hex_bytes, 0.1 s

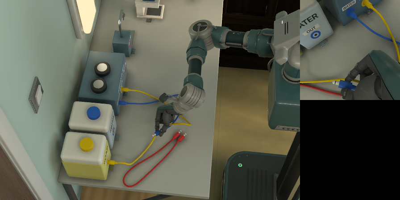R -37 1651 899, -31 74 -60, -46 44 78, 4, tips 15 32 124, 16 58 126, 7 45 62, -10 43 56, -22 42 50. Base. Camera 1736, -4 85 53, 100 4 0

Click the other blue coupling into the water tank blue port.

86983F82A7CC87891CFFF800800800800800800800800800800800800800800800800800800
